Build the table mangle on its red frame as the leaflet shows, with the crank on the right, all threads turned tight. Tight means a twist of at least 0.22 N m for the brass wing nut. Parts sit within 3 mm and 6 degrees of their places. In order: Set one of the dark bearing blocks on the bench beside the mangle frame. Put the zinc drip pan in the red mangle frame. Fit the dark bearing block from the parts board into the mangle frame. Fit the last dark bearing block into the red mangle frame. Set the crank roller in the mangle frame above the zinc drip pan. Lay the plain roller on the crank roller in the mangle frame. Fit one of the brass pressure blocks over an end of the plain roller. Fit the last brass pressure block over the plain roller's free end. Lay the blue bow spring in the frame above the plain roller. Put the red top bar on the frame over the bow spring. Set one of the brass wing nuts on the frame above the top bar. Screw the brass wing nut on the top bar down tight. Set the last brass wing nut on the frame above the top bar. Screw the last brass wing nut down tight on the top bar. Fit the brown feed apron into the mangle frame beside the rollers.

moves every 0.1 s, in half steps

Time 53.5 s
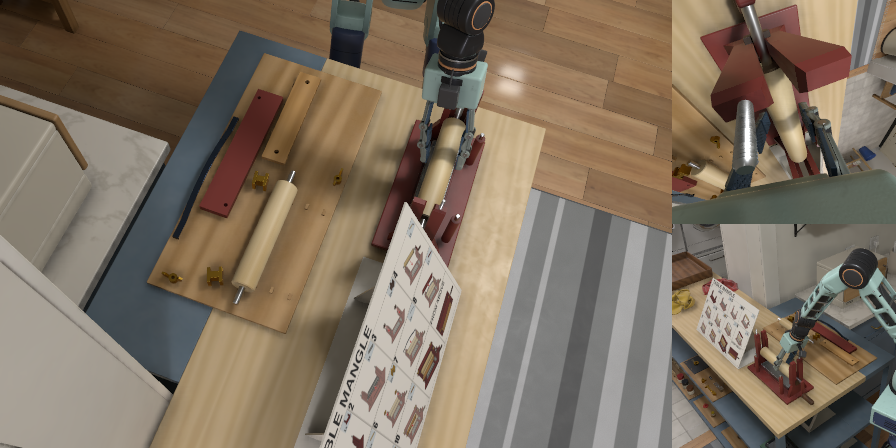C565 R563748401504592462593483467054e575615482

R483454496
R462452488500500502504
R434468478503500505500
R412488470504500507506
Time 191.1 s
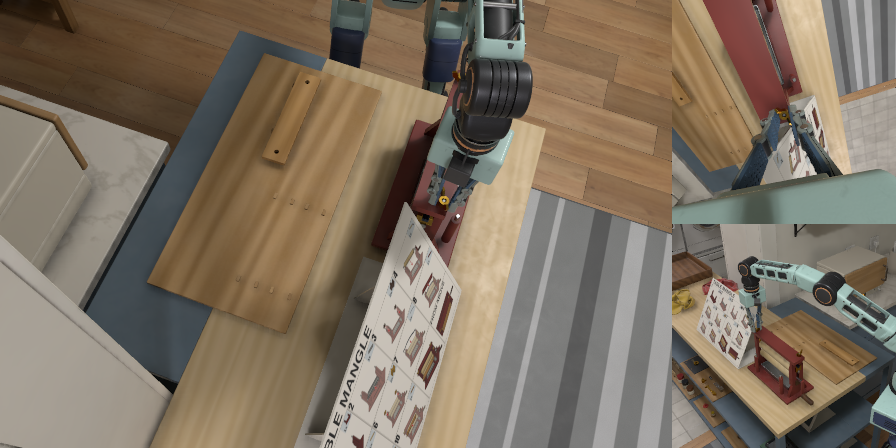C565 R554718364499600500587501450019e560647451

R500500500500610502500
R500500500498610500500e518500498
R500500500498610500500
R500500500500608500500
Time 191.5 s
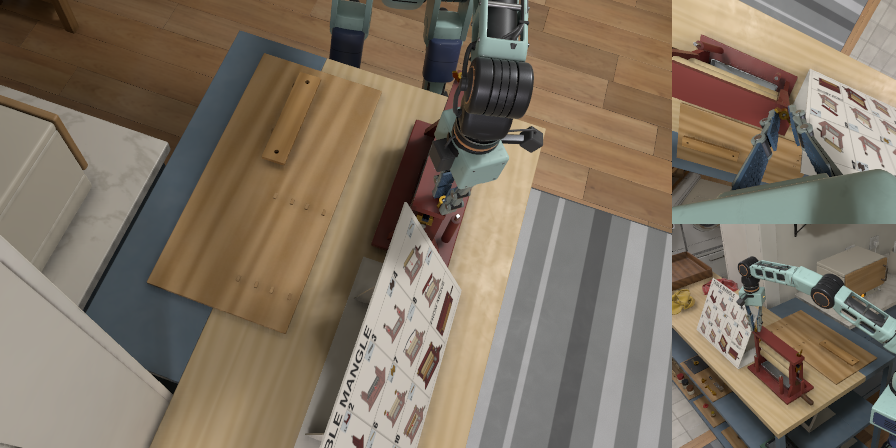C565 R554717364499600500531500405019e563648451

R500500500500602500500
R500500500500564502500
R500500500500524502500
hold
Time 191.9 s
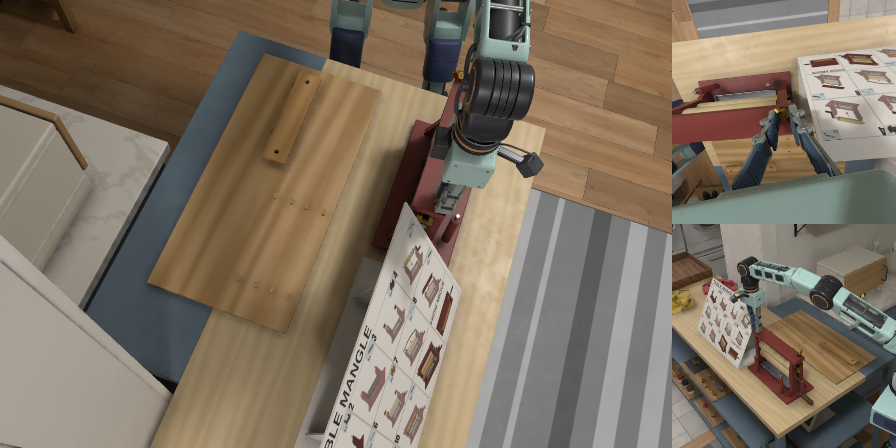C565 R554717364498600500482500402019e564649451

hold
R498500500500454500533
R498500500500406498500
R500500500500390498500
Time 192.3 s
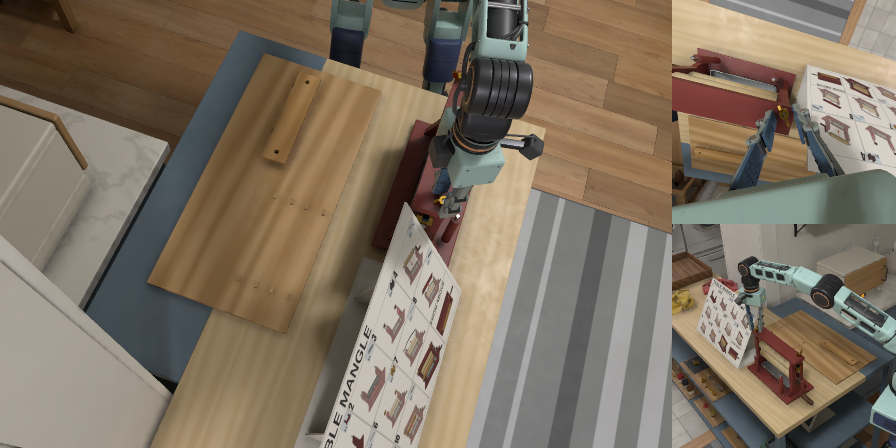C565 R554717364499600500527500404037e563648451

R502500500500392500500
R500500500500390500500
R500500500500390500500
R500500500500388500500
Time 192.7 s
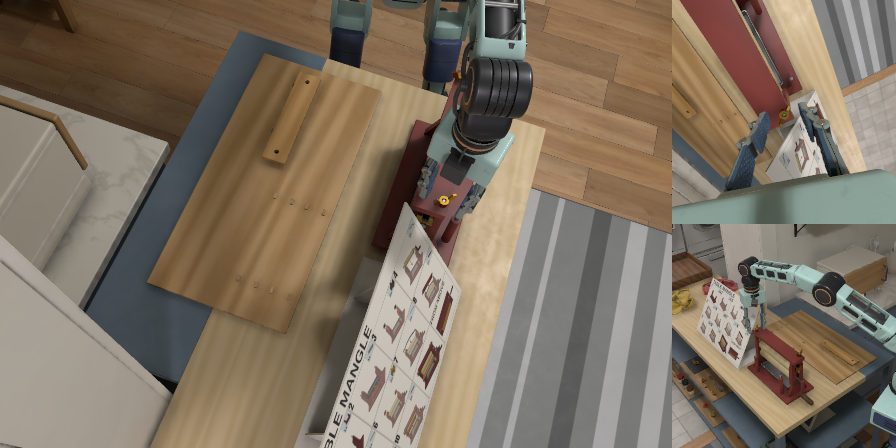C565 R554718364499600500590501456052e561647452

R500498500500392500500
R500498500500392500500
R500500500502392500500
R500500500502392500500
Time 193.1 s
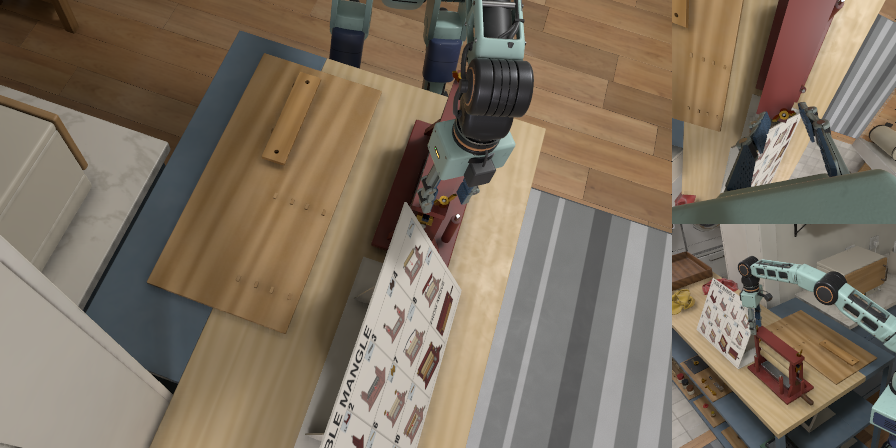C565 R554717364499600500593501537052e558647451

R500502500500390500500
R500500500500392500500
R500498500500396500467
R500500500500414500500
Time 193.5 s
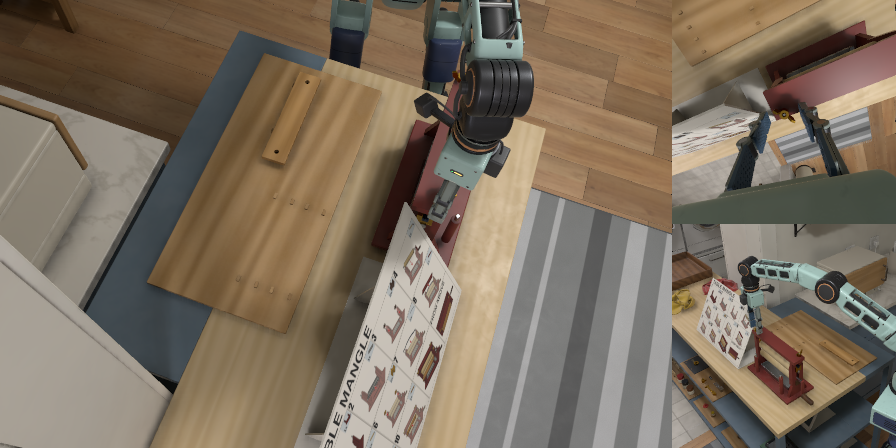C565 R554717363499600500538501592050e556648451

R500500502500442500500
R500500500500490500500
R500500500500538500500
R500502500500576500500
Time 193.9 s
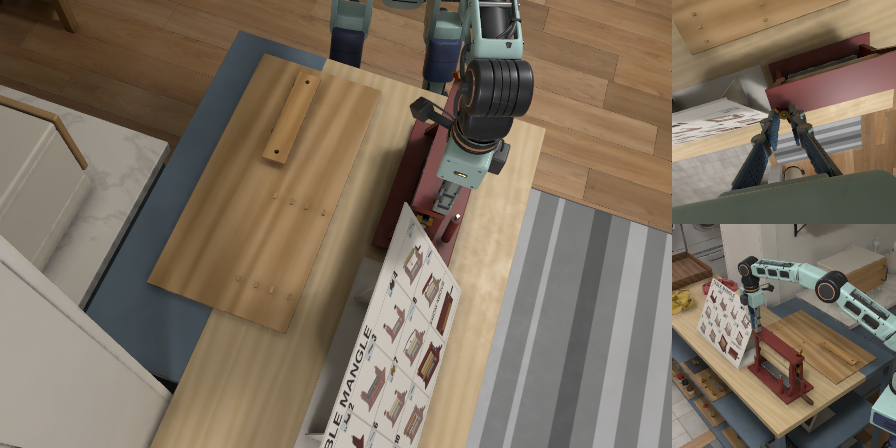C565 R554717364499600500542501591019e556647452

R500500500500600500500
R500500500500608500500
R500500500500608500500
R500500500500612502500
